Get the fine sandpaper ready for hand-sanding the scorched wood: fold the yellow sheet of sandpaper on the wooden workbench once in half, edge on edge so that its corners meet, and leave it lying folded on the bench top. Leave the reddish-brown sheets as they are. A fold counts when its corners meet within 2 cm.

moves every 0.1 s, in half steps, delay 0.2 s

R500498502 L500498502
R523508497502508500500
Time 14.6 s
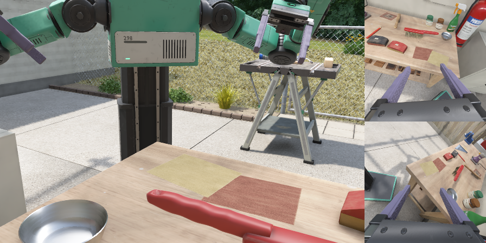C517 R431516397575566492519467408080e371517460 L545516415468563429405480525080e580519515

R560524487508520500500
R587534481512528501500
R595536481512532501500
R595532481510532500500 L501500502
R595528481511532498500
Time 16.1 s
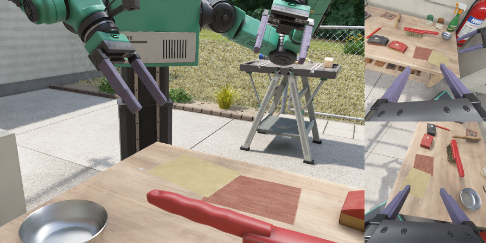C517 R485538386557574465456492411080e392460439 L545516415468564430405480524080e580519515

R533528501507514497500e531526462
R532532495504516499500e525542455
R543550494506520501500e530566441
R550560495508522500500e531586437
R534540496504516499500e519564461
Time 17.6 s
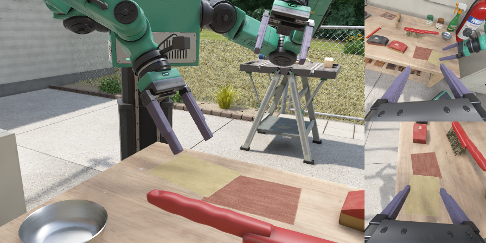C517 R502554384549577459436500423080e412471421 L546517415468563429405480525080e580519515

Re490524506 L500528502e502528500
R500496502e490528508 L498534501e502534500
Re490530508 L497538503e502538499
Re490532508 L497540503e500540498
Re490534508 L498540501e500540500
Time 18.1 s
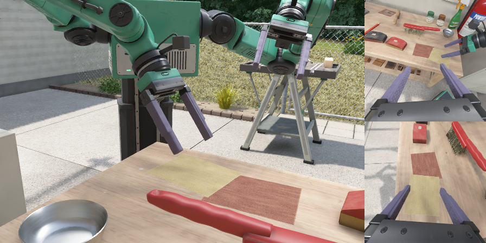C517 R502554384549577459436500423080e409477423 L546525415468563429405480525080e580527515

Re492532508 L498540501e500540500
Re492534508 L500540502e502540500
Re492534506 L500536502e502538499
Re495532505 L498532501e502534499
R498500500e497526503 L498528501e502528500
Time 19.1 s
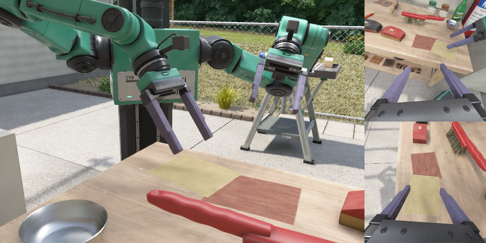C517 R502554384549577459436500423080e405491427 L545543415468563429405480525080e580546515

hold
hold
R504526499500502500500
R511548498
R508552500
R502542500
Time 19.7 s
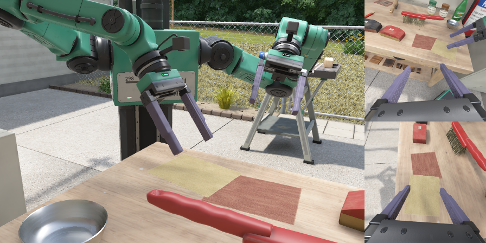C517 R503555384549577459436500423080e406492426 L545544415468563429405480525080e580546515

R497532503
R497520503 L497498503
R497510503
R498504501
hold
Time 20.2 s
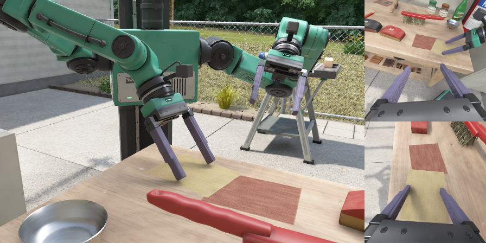C517 R504566384549577459436500423080e409494424 L545544415468563429405480525080e580546515

hold
R498506500
R498508500500500500490
R498508501500500500490
R498508500501500502490
R498508500501500502490
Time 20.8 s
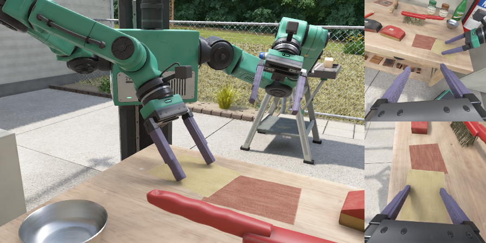C517 R504566384549576459436500423074e409494424 L545544416468563429405480525080e580546515

hold
hold
R498506501501500502496
R498504501
R498500501501500502495
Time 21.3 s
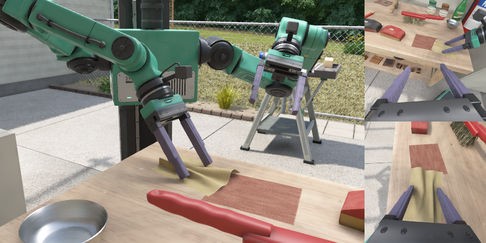C517 R504566384549577459436500423058e409494424 L545544416468563429405480525080e580546515

R498496501
R498494500500500500496
R498492501
R498492501500500500495
R498490501
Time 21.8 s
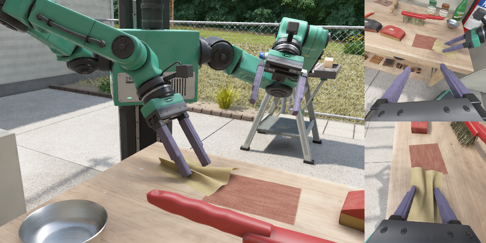C517 R504566384549577459436500423049e409494424 L546544415468563429405480525080e580546515

R500490502500500500492
R500490502500500500494
R498490501500500500492
R498488501
R498488501500500500480
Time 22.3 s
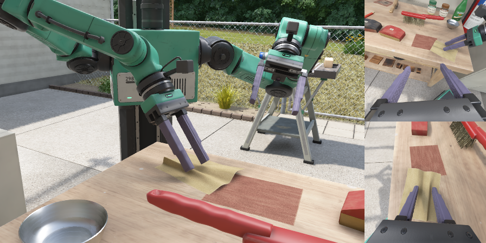C517 R504563384548578459436500423036e409493425 L546544415468563429405480525080e580546515

R498488501e496504499
R498488501498500500485e496504499
R500488502
R500488502
hold
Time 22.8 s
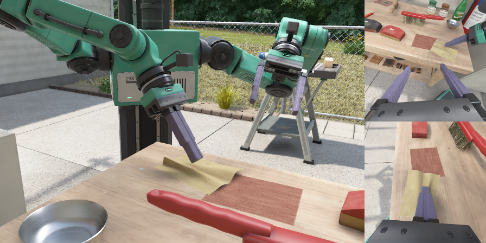C517 R504561384548577459436500423000e408493425 L546544415468563429405480525080e580546515

R498496501
hold
R498498501
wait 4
R497498503
hold
hold
R498498501
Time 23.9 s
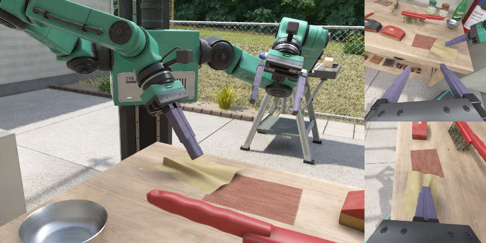C517 R504559384548577459436500423000e408493425 L546544415468563429405480525080e580546515

hold
R495498503500502500540
R487502511500510498540
R479506520500516498540
R476510523500512500535
R481516518
R489522510
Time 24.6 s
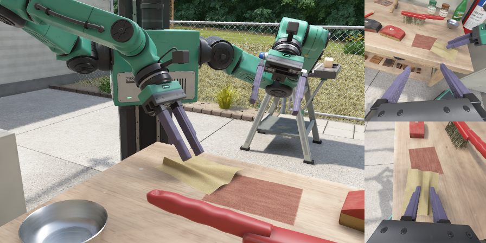C517 R501560386546577456431500428039e407491427 L546544415468563429405480525080e580546515

R495524505
R498522501
R498518501500500500505
R498510501
R497506503500500500506
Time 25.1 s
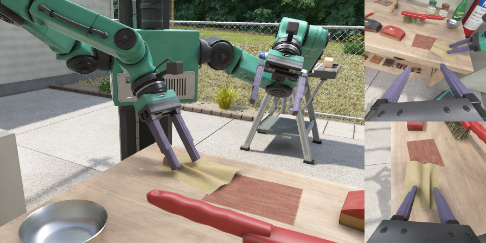C517 R499566388545577455430500429044e407490427 L546544415468563429405480525080e580546515

hold
R498506501501502502506
hold
hold
hold
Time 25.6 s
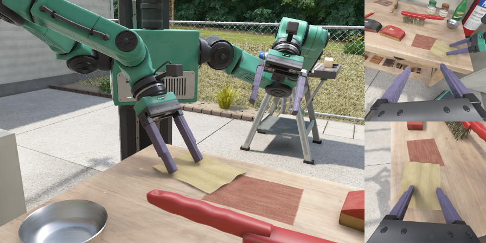C517 R499566388545577454429500429060e407490427 L545544416468563429405480525080e580546515

R500494500
R504482499502500500490
R524474485500500500490
R543478475500498500460e530522476
R552488469500498500469e528558459
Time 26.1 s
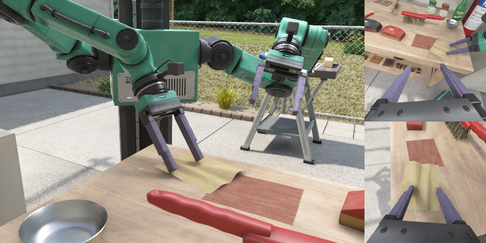C517 R500565388545577455429500430061e408490427 L546544415468563429405480525080e580546515

R545496467e523580456
R523500479e510556474
Re504522491
hold
hold
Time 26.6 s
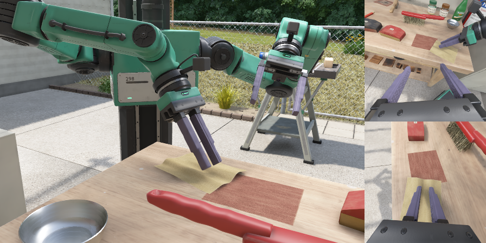C517 R510563381545578456430500429019e414502419 L546544415468563430405480525080e580546515

hold
hold
hold
R498498501
hold
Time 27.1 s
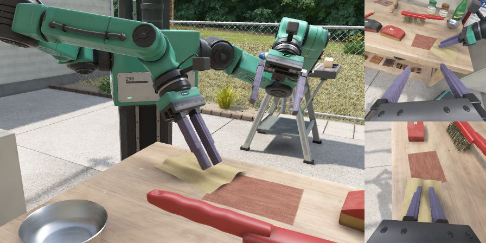C517 R510562381545577455430500429019e413502419 L546544415468563429405480525080e580546515

hold
hold
R493504513495502495503e492488506
R484508525490504491500e485478513
R484512523e488484509
R489514512499500498500
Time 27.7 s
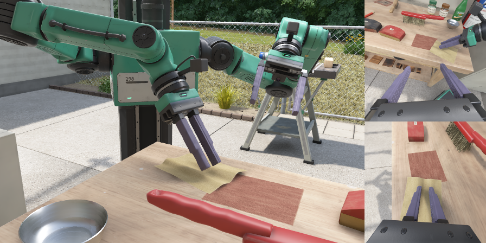C517 R509563382546575453429500430022e413501420 L546544415468563430405480525080e580546515

R495516503
R498516501500500500497
R500510502500500500509
hold
R498508501502500500497
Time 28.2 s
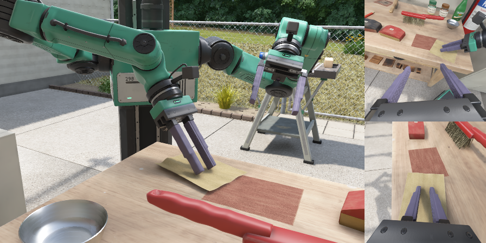C517 R508566385548573451429500430021e411500421 L545544416468563429405480525080e580546515

hold
hold
R498508501501500502500
R498508501501500502496
hold
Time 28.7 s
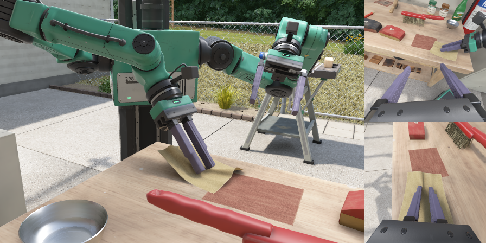C517 R508566385548572451429500430018e411500421 L545544416468563429405480525080e580546515

hold
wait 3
R498508501501500502506
hold
hold
hold
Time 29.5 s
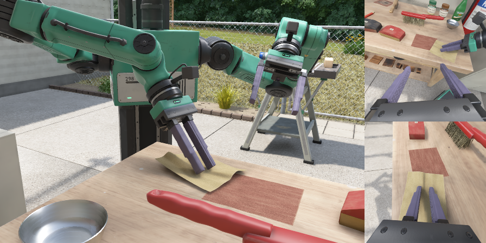C517 R508566385548573451429500430020e411500421 L545544416468563429405480525080e580546515

R498508501502500500507
hold
hold
hold
R498500501
R495488503
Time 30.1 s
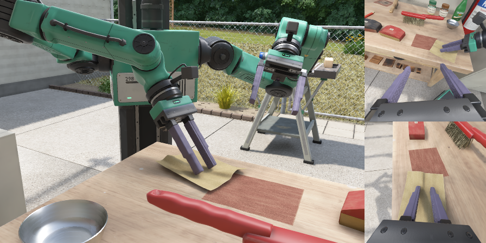C517 R508566385548572451429500430026e411500421 L545544416468563429405480525080e580546515

R493476504501500502531
R489472512501500502500
R491482512501500502540
R494494507502500500540
R495502503502500500517
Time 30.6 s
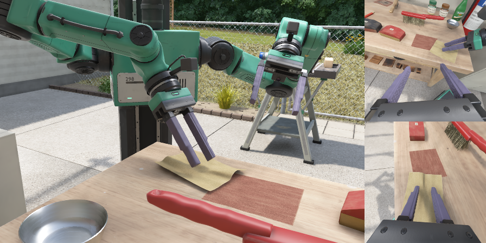C517 R507562386547574452429500430047e410498422 L546544415468563429405480525080e580546515

hold
R498500501
hold
hold
R500510502
R499520504
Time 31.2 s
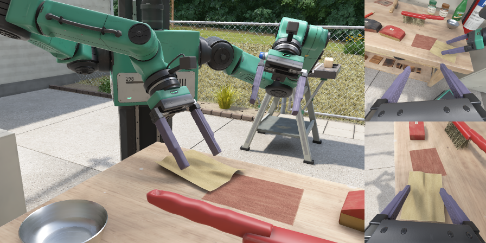C517 R506562386547575453429500430080e409498422 L546544416468563429405480525080e580546515

R497522503
R498518501
hold
R498506501
hold
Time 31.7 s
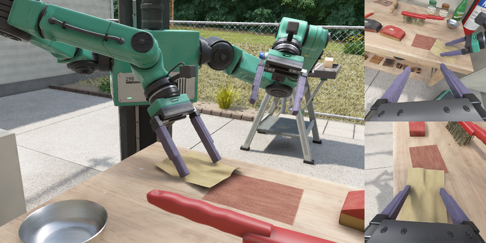C517 R506566387547574452429500430080e410499421 L545544416468563429405480525080e580546515

R498506501500502500496
hold
hold
hold
R498506500501500502496
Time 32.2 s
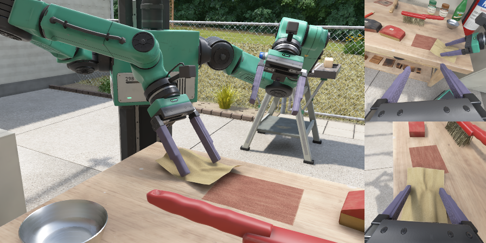C517 R506566387547574451428500430076e410498421 L546544416468563429405480525080e580546515

hold
hold
hold
R498506500502500500496
hold
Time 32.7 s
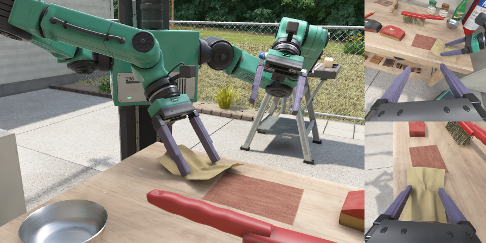C517 R506566387547574452428500430072e410499421 L545544416468563429405480525080e580546515

R498506501500500500496
hold
R498506501501500502496
hold
hold
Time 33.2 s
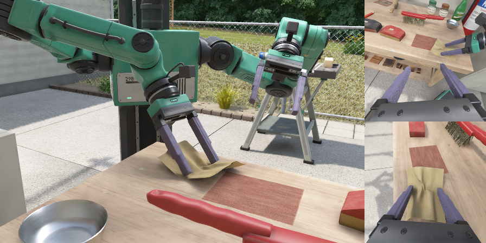C517 R506566387547574451428500430062e410499421 L545544416468563429405480525080e580546515

hold
R498506501502500500510
hold
hold
R496506499
hold
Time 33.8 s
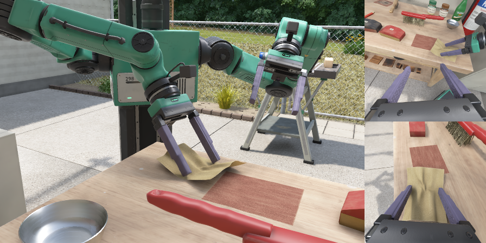C517 R506566387547574452429500430071e410499421 L546544416468563429405480525080e580546515

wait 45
R496506499500500500509
hold
hold
hold
hold
hold
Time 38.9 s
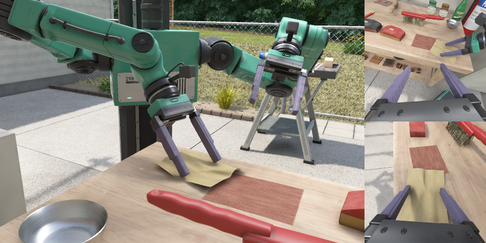C517 R506566387548574452429500430079e410499421 L545544416468563429405480525080e580546515

hold
R488506497502492500500 L484504488499516496496
R481506495500482500500e471504508 L469512474499530494493
R477506495500476500500e465508510 L461514466498536491500
R474506496500476500500e462512512 L465514467498534491496
R476506496502478500500e471512510 L473512473497530493500
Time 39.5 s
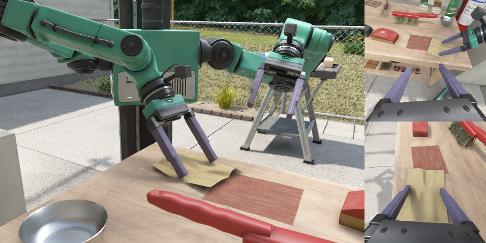C517 R504566386552573456435500424080e407499422 L542545412461564434409483538073e582542513

R480506497502482500500e473510508 L481510477497526493500
R482506496500482498500e476514507 L477510476499526496497
R482506496500480498500e474520506 L471514473499530494500
R479506495500478498500e471526508 L466516469498534491496
R476506496500476498500e471530508 L462514469498534491500
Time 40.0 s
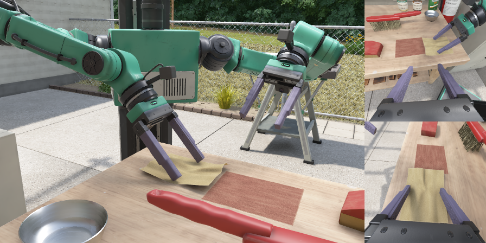C517 R500566385560572466450500413080e399501425 L535549405448566446422488561066e584537503

R474506496500476498500e476532507 L464514471500534492496
R475506494502476500500e478530505 L466514471500536490500
R476506496500476500500e485526505 L466516469498536491497
R476506496500476498500e486520505 L467516468498534491500
R476506496500474498500e491512504 L468516470498534491496
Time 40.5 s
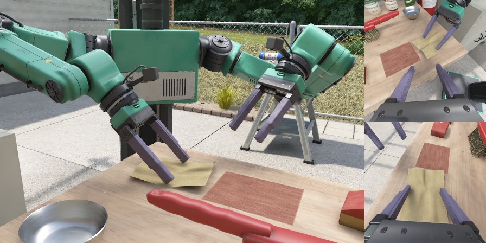C517 R495566384567571479470500405080e391508427 L526553397439571465445494584055e578544482

R476504496500474498500e496508501 L468514472498534491500
R476504496500476498500e500508498 L468516472498534491497
R478504497500476500500e503504497 L468516470498536491500
R480504497500478500500e505504495 L468516470498536491496
R486504499500486500500e505498497 L468514470498534491500
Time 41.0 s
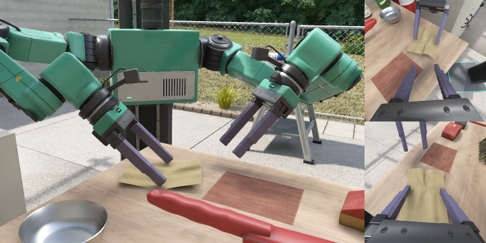C517 R489566383572569494492500400080e389511429 L518558389436575484475498597048e568543464

L471512475498530491500
L480506487499518494500
L495502497
L502500500498500500500
hold
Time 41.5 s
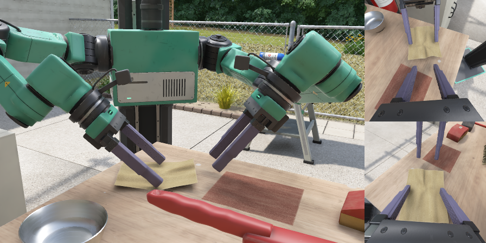C517 R487566382573569500500500400080e389511428 L511561382439579500500499600044e556536451

R500504502
hold
hold
L499498504
hold
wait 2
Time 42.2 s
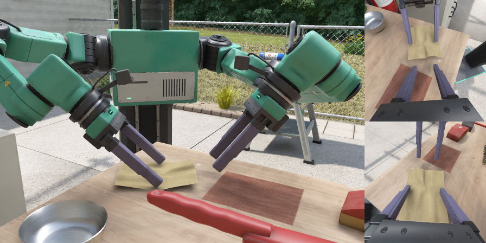C517 R487566382572569500500500400080e389511428 L511561383438579500500500600044e556536451

R496494501 L496502501
R489486502500500502495 L491506502
R481486502e492492508 L489510502
R477496503500500500500e492492508 L489510504
R483506502e497496503 L488510506
R493514503e502500499 L489510504
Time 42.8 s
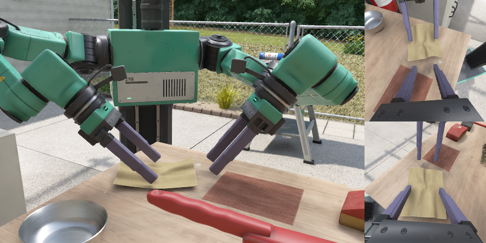C517 R484564382572570500500500400075e388510430 L509563382438579500500500600044e556537451

R500512502e505498497 L491510502
R500506502500500500505e505494497 L491508502
Re505494497 L491506502
L494504501
L496502501
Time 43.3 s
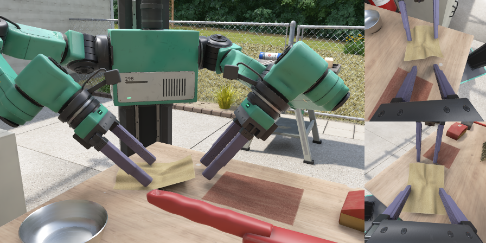C517 R483566382573569500500500400076e387509431 L507565383438579499500500600044e555538451

hold
hold
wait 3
L499502496500492490500
L498504491500484482500
L497504495501482478500
